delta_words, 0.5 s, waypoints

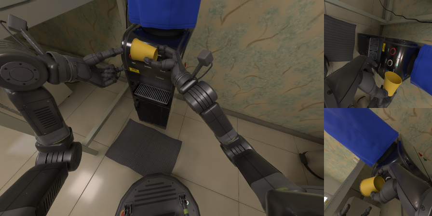R -25 224 354, -93 0 38, 38 3 93, 46, tips 15 16 124, 24 77 125, 7 77 125, -10 41 62, -21 40 55. L -130 231 320, 82 3 57, 25 -91 -31, 56, tips 15 2 124, 15 -95 126, 6 -43 75, -10 -40 66, -21 -39 59. Base. Head -8 38. Camera 1116, 4 85 53, 100 -5 0

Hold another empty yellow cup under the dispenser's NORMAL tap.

R left 19 down 16 away 5 tipleft 8 close 15t500503500i500499500m500499500r500500500l500500500 L right 15 down 12 away 5 tipnear 5 ccw 1 tipright 10 open 1t500500500i500499500m500500500r500500500l499500500 B500500500 E501500
